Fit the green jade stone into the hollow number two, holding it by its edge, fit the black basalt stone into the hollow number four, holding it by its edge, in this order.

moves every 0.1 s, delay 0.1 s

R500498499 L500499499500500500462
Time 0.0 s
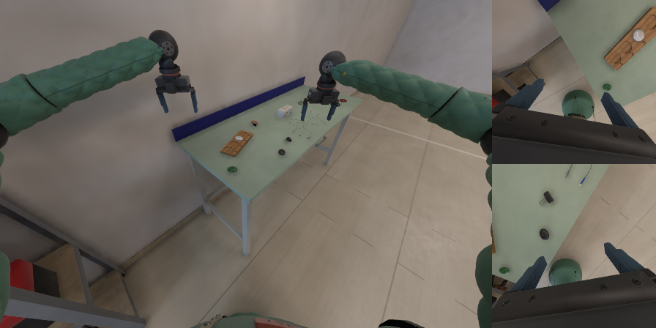C543 R581590423500600500600500501110e660551324 L435575411500600500600500502110e345546325

R500498499 L503502497
L509506495
L518515492
L528524488500501500500
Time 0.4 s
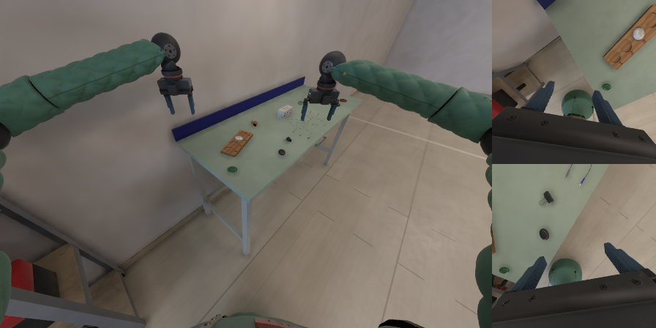C543 R582590423500600500600500501110e660551324 L437577410500600500600500502072e346547326

L534530485
L537532485
L536533485500501499500e518515516
L536534485
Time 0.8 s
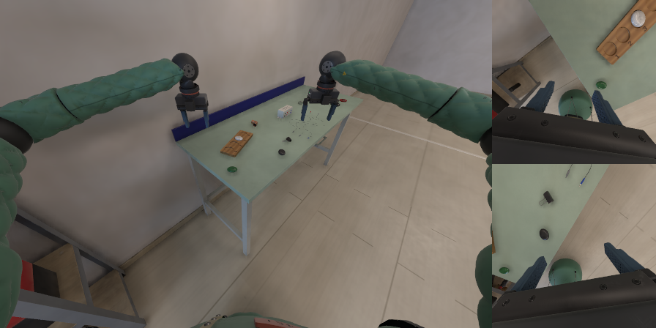C543 R581590423500600500600500501110e660551324 L454593404500600500600500500072e352554331

L535534485500501500500
L536535485
L535537485500501500500
L533537485
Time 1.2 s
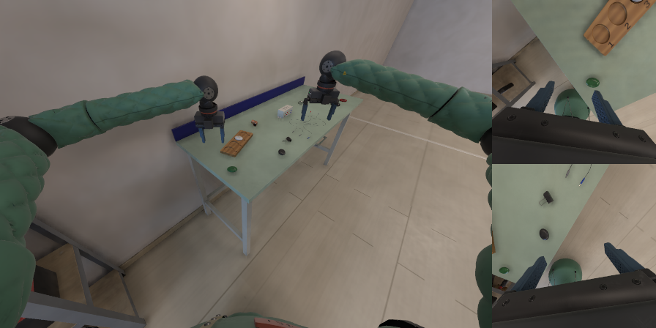C543 R582590423500600500600500501110e660551324 L468606399499600500600501499072e357559336

L531538486501501499500e521521513
L528537487e521520512
L523535489500501500500e518519510
L517531492
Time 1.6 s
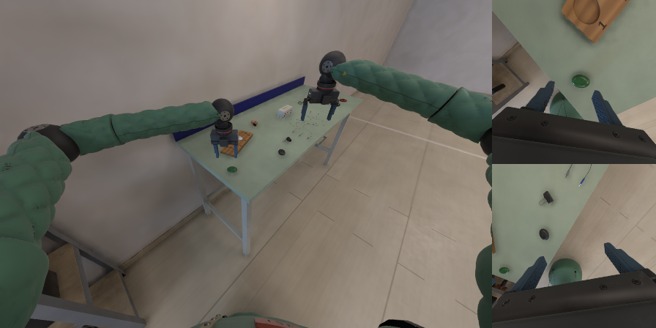C543 R581590423500600500600500501110e660551324 L482625393500600500600500498072e366569342

L510523495
L504514497
L500507499
L499501499
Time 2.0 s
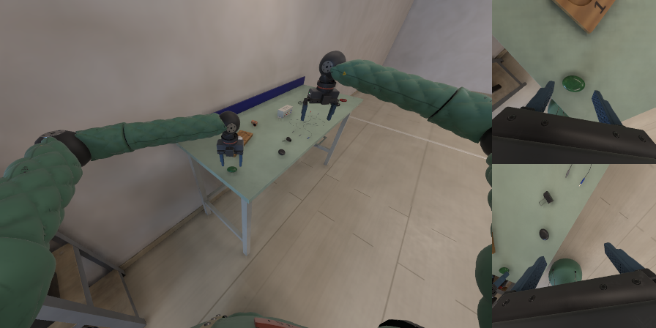C543 R581590422500600500600500501110e660551324 L485633392500600500600500497072e369573342

hold
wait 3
L499498499
L498497498
hold
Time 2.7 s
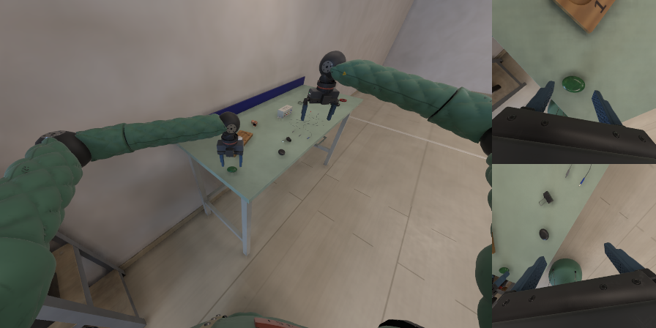C543 R581590423500600500600500501110e659551324 L485633392500600500600500497072e368573342

hold
hold
L499506500
L499514501
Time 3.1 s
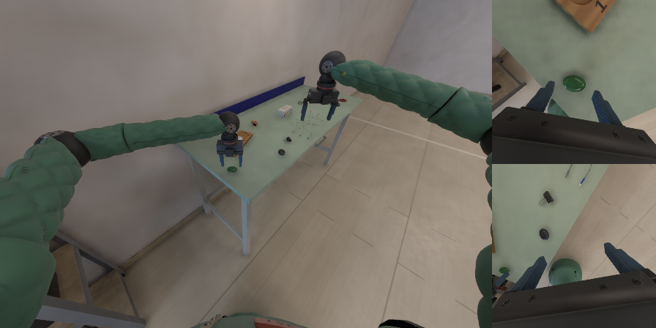C543 R581590423500600500600500501110e659551324 L484633392500600500600500497072e368574342

L499516500
L499512499
L500508499
L500505499
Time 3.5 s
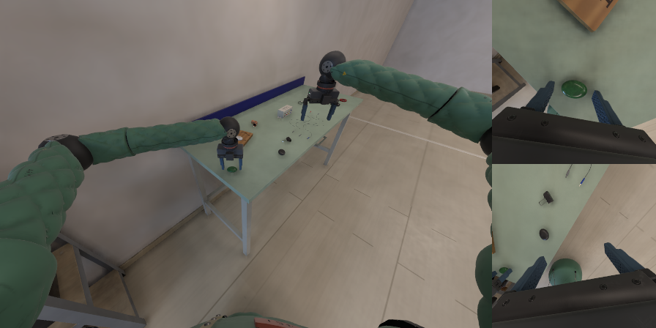C543 R581590423500600500600500501110e660551324 L484639392500600500600500497072e369576342

hold
hold
L499499499500500499475
hold
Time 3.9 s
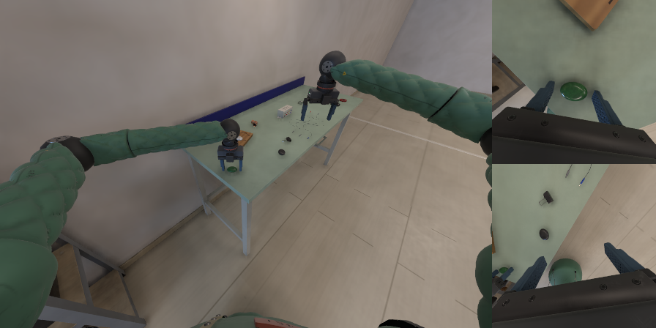C543 R581590423500600500600500501110e660551324 L484640392500600500600500497072e369577342

hold
hold
hold
L499498499500500500497
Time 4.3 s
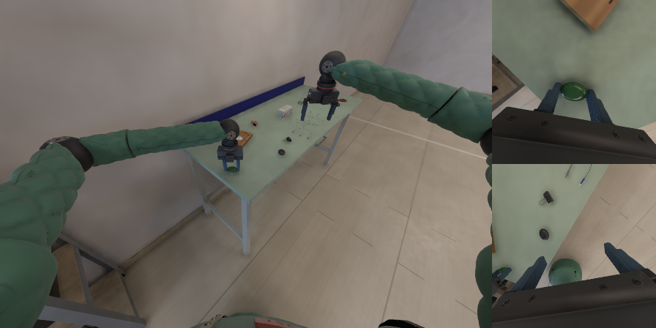C543 R581590423500600500600500501110e660551324 L484641392500600500600500497049e368577341

hold
L499494499
L499490499
L499482499
L500478499
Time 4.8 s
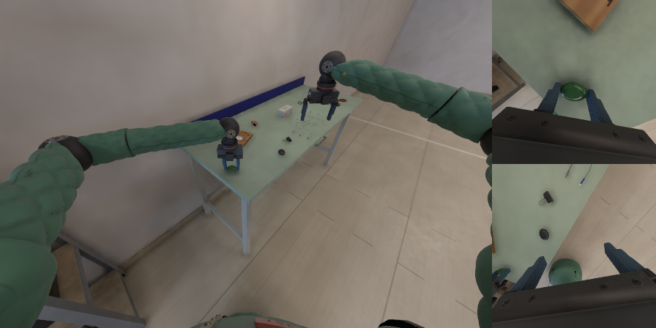C543 R581590423500600500600500501110e660551324 L484638392500600499600500497049e368577341

L500483500e504492504
hold
L499498499
hold
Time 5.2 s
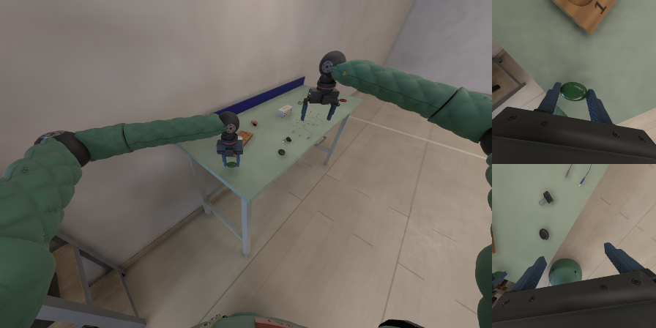C543 R581590423500600500600500501110e659551324 L484633392500600499600500497049e368573342

L499497499
L499491502
L499484507501502500500
L499480521501506500500
L499480535500510500500
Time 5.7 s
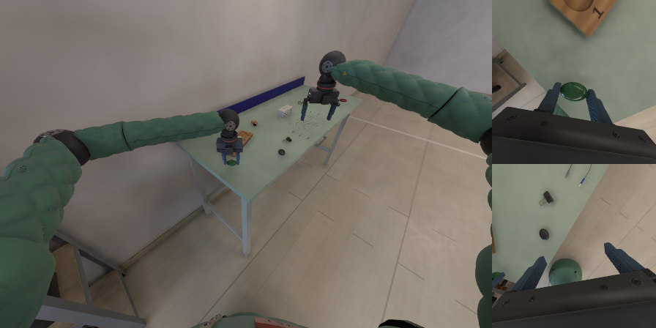C543 R581590423500600500600500501110e660551324 L484630393500600500600500496049e368572342

L500484545500512500500
L500488550500513500500e525493515
L499493552500513500500e527494515
L498496552501512500500e529497515
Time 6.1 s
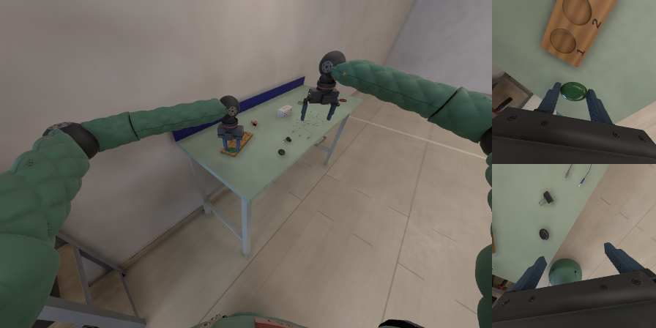C543 R581590423500600500600500501110e659551324 L485624411500600499598500480049e375568347

L499501549501512500500e533502516
L499504547501512500500e535504516
L499509538501509500500e530506512
L498512529501507500500
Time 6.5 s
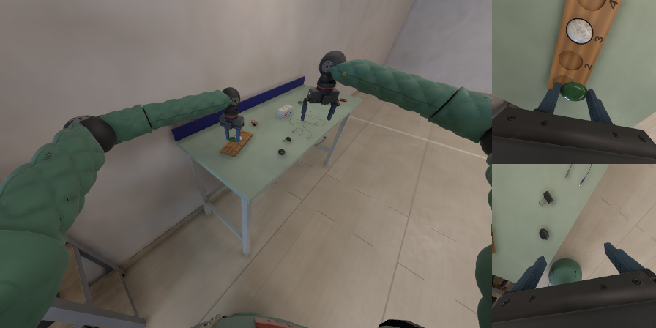C543 R581590422500600500600500501110e659551324 L484624433500600499593499462049e386566352

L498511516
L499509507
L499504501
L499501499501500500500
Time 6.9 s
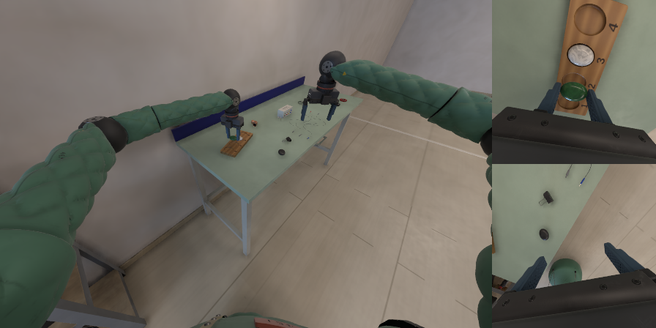C543 R581590422500600500600500501110e659551323 L484629442500600499590500457049e392568354

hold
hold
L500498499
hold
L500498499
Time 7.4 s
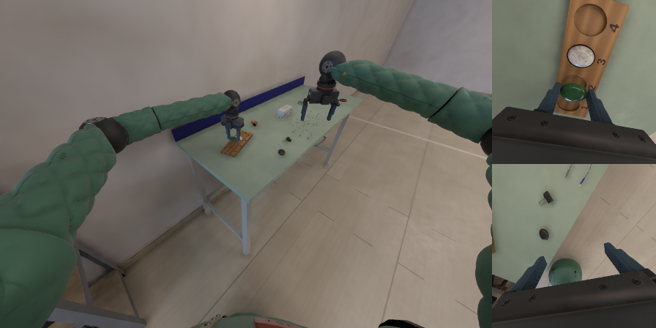C543 R581590422500600500600500501110e659551324 L484630442500600500590500457049e392569354

L500498498
hold
hold
hold
L499505501
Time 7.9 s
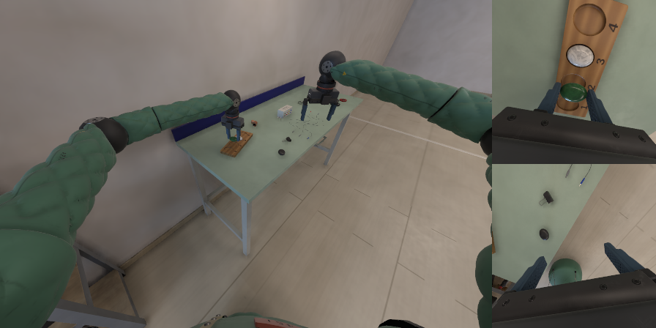C543 R581590422500600500600500501110e659551324 L484630442500600500590500457049e392569354

L499512502
L500514501
L500511500
L499506499
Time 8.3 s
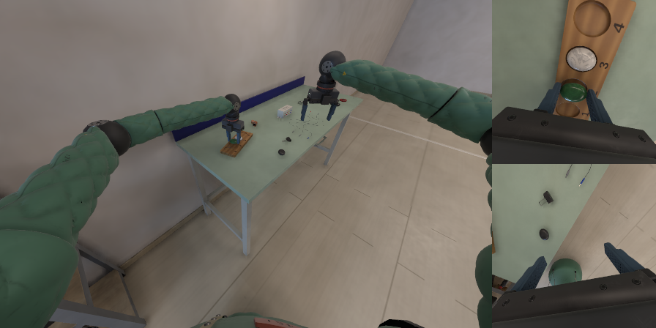C543 R581590422500600500600500501110e659551324 L485635443500600500590500457049e393571354

L499504499
hold
L499500499500500500510
hold
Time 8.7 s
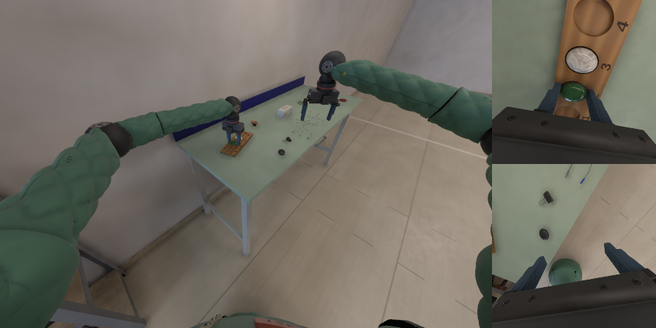C543 R581590422500600500600500501110e659551324 L484637443500600500590500457049e393573354

hold
hold
hold
hold
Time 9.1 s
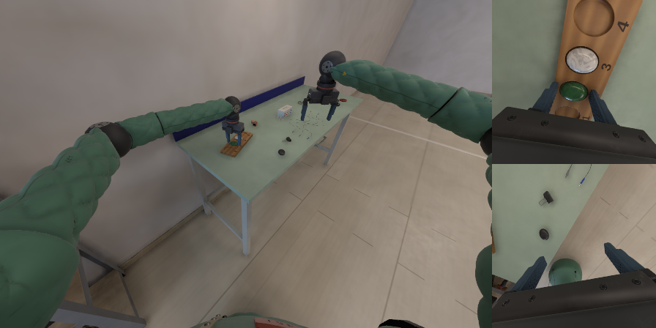C543 R581590422500600500600500501110e659551324 L484637443500600500590500457059e393573354

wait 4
R493503499500500500460 L499494499
R487509499500501500460 L498487498
R478519500500501500460 L495477497e501491501
R470528501500501500460 L491470494500500500540e498488501
R465533502500502500477 L484466489500500500540e489487497
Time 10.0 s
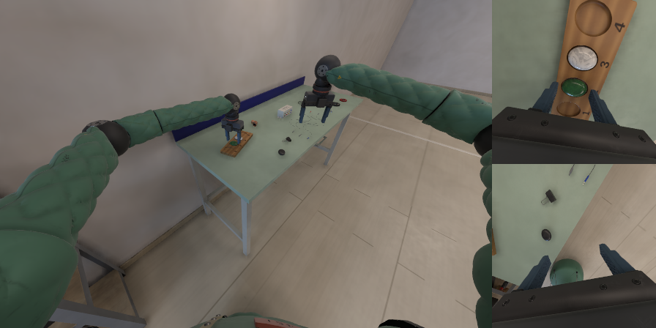C543 R576595423500600500600500500083e657553326 L484632442500600500590500457059e391570354

R466534502501502500500 L476467484500500500540e481489493
R467535501501502500500 L471468481500500500526e476489490
R469536501 L469471479
R472539501500502500500 L467473478
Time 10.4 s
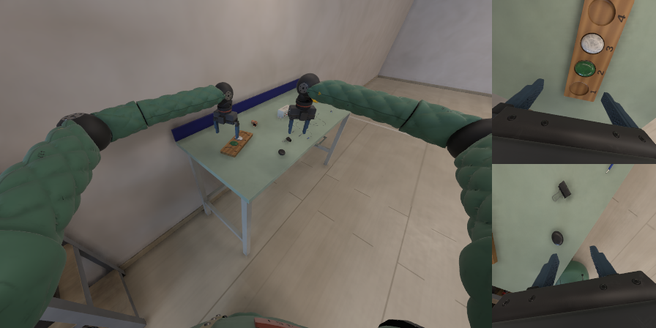C543 R562610424500600500600500498060e650560332 L475619437500600500590500457110e381563350

R475538501 L466474478
R481534500500501500500 L466476478
R487527499 L465477477e472493482
R494518499e490511506 L466478477e475492483
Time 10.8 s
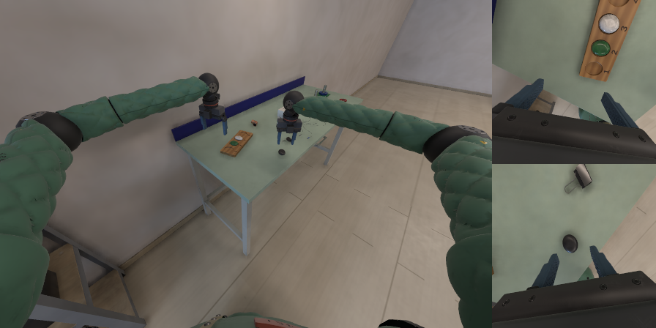C543 R552627425500600500600500496060e644567337 L461608428500600501590500457110e367559342

R498511499 L469479479
L477485484
R500501499 L486492490
L494495495
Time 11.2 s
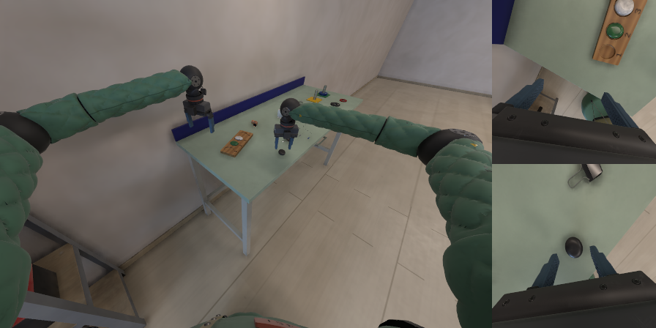C543 R551633425500600500600500495060e643570338 L449601420500600501590500457110e355555334

hold
hold
hold
L500498499
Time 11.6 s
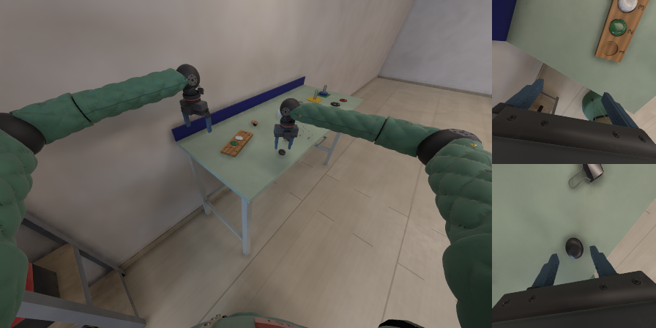C543 R551633425500600500600500495060e643570338 L447600418500600500590500457110e354555333

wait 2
R500497498
hold
L501498499
hold
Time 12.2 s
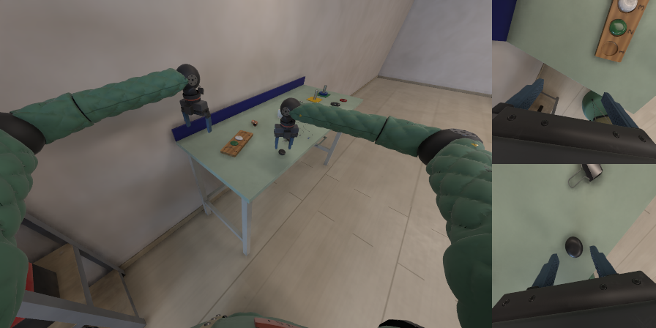C543 R551632425500600500600500495060e643569338 L447599419500600500590500457110e354555333

hold
R501507499 L500499499
R501514500500499500500
R501516500
R500512500
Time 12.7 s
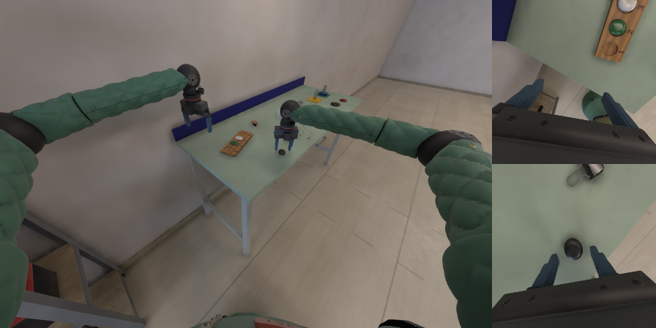C543 R551636425500600500600500496060e643571338 L447600419500600500590500457110e354555333

R500507499
R500504499
hold
hold
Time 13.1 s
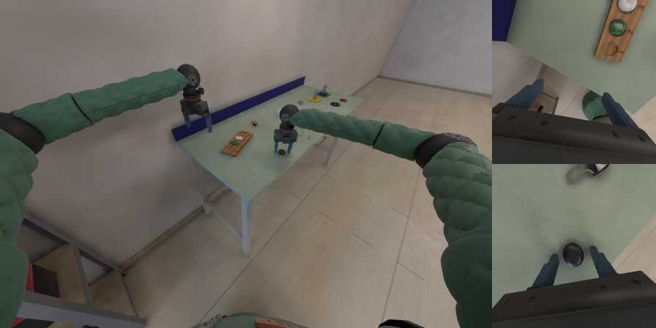C543 R551640425500600500600500496060e643573338 L447600419500600500590500457110e354555333

R500498499501500500476
hold
R500499499500500500500
hold
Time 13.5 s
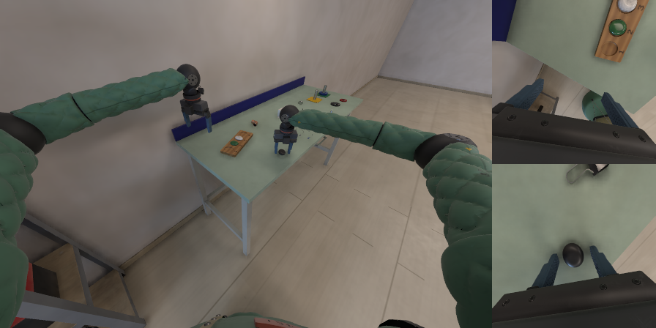C543 R551640425500600500600500496058e643573337 L447600419500600500590500457110e354555333

hold
R500499499500500500497
R500499499500500500497
hold
R500498499
R500495499
R500490499
R500481499
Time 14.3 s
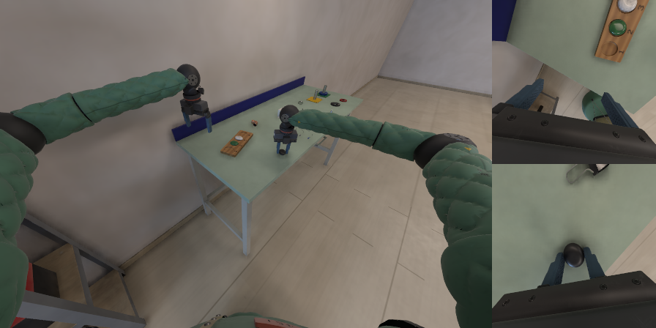C543 R551640425500600500600500496037e643572337 L447600419500600500590500457110e354555333

R500477498
R500483499
R500493499
hold
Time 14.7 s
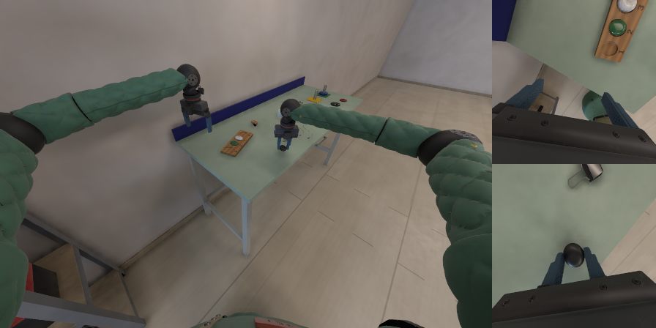C543 R551633425500600500600500496037e643570338 L447599419500600500590500457110e354555333

hold
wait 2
R499498499
hold
hold
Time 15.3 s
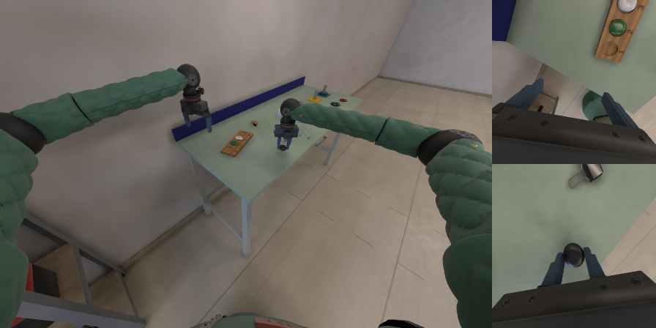C543 R551633425500600500600500496037e643570338 L447600419500600500590500457110e354555333

hold
R496491502500503500500
R492484505500508500500
R487483509500513500500
R485486511500517500500
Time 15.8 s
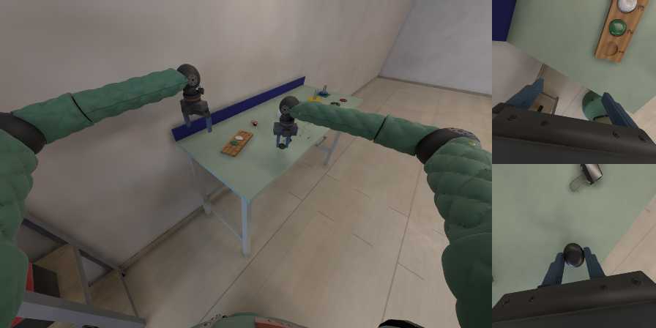C543 R549630426500600500600500491037e642569339 L447600419500600500590500457110e354555333

R483489513501520500500
R483491513501520500500
R484493512500519500500
R483493512500520500500
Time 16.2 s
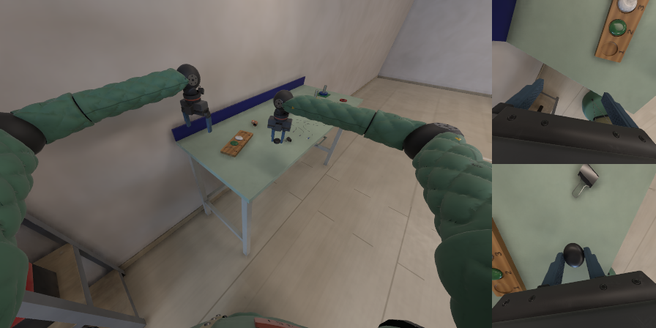C543 R543626432500600500593500464037e635568344 L447600419500600500590500457110e354555333

R483494513500520500500
R482494513501520500500
R483495513501519500500
R483496513500519500500
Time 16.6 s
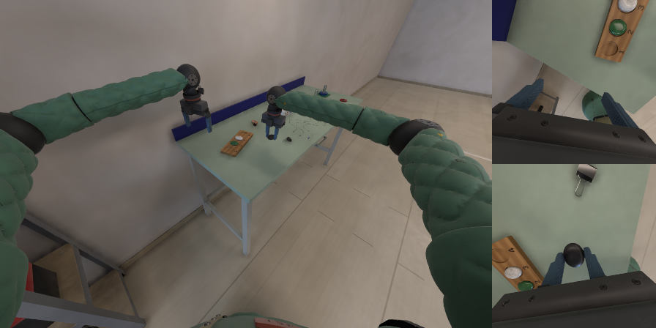C543 R535624438500600500579500438037e626568349 L447600419500600500590500457110e354555333

R482497513500519500500
R482497513501520500500
R483497513501520500500
R483497513500520500500
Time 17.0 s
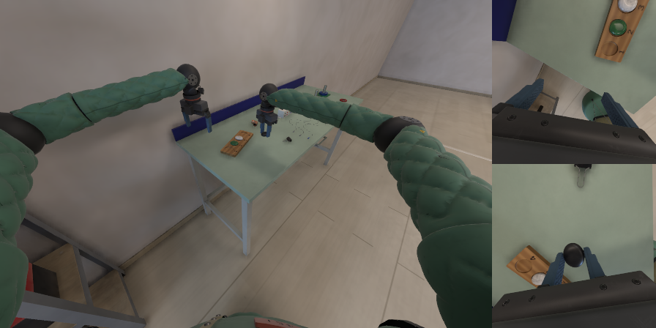C543 R527623444500600500557500418037e617568353 L447600418500600500590500457110e354555333

R483497513500519500500
R483498513501519500500
R483498513501519500500 L501498499
R483499513500520500500
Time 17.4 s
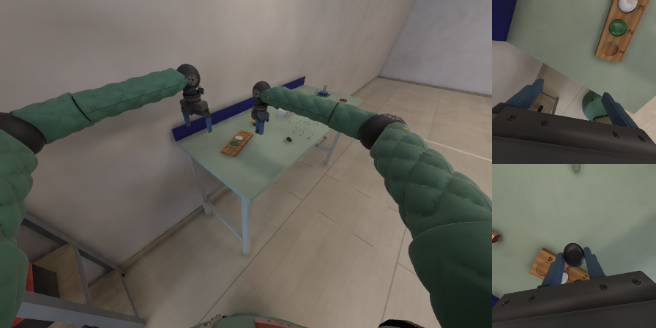C543 R520623450500600500531500405037e607568357 L447600418500600500590500457110e354555333

R483499513500520500500
R483500513501520500500
R483500513501520500500
R483501513501520500500
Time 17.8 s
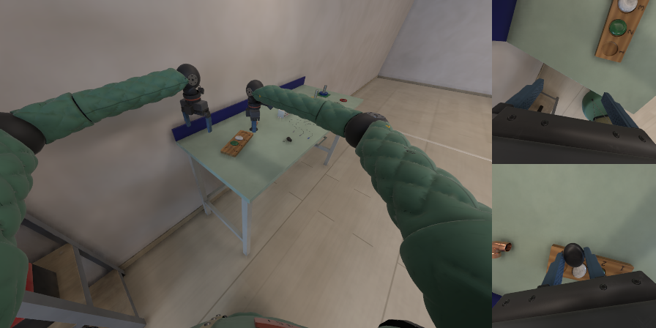C543 R511623457500600500498500400037e594568361 L447600418500600500590500457110e354555333

R484501513501519500500
R484502513501519500500
R482504513500519501500
R482507513500517501500
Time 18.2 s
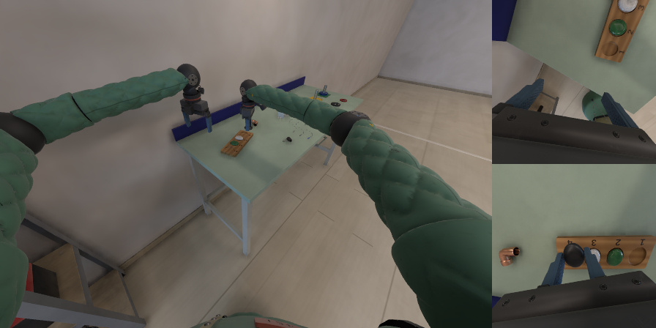C543 R504625463500600500469500405037e582568364 L447600418500600500590500457110e355555333

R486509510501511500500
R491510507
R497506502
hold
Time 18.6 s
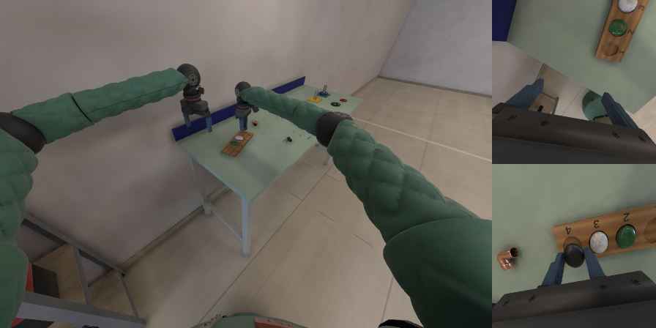C543 R498629467500600500457500410037e574570364 L448600418500600500590500457110e355555333

hold
hold
R502505500500501500500
R503512500
